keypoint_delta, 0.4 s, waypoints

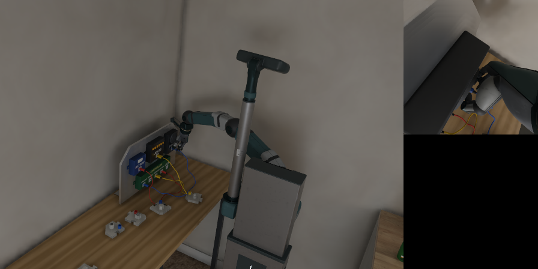R -46 1040 1966, -45 81 -38, 39 56 73, 13, tips 16 27 107, 17 66 108, 7 43 69. Base. Camera 2020, 5 42 91, 99 -11 0

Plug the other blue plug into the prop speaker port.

R527474501495499499500504505t501499500i500501500m500501506 B500500500
